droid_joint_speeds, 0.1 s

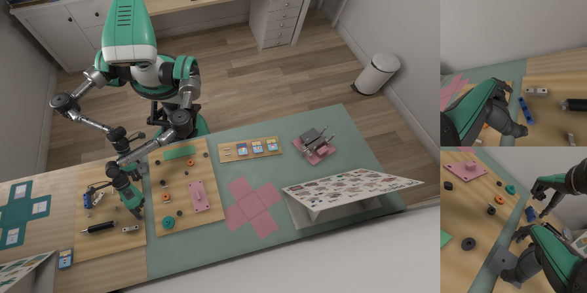R joints 104 27 -90 103 61 -69 57, 545 38 39, 0 -1 -100, 91 40 0, 70, tips 15 4 124, 24 88 125, 6 88 125, -10 41 66, -21 39 60. L joints 107 13 -89 56 54 -86 101, 733 103 86, 19 -14 -97, -60 -80 0, 57, tips 15 2 124, 15 -96 125, 6 -43 74, -10 -40 66, -21 -39 60. Torso joints 172. Base. Camera 808 539 1021, -42 -11 -90, -18 98 -4

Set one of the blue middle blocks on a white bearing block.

[0.01, -0.15, 0.03, -0.05, -0.02, -0.07, 0.08, 0.28, 0.000, 0.000, 0.000, 0.000, 0.000, 0.000, 0.000, 0.000, 0.000, 0.000, 0.000, 0.000, 0.000, 0.000, 0.000, 0.00, -0.01, 0.00, -0.01, 0.00, 0.00, 0.00, 0.41, 0.000, 0.000, 0.000, 0.000, 0.000, 0.000, 0.000, 0.000, 0.000, 0.000, 0.000, 0.000, 0.000, 0.000, 0.000, 0.000, 0.000, 0.000, 0.00]
